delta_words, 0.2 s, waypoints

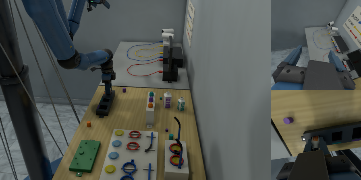R -161 716 1259, 1 100 0, -10 0 -99, 26. L -225 306 1686, 36 58 73, 90 0 -44, 94. Base. Camera 766, 0 49 87, 100 0 0

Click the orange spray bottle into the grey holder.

R down 14 tipaway 0 close 8 L right 3 down 2 away 4 tipaway 0 B500500500
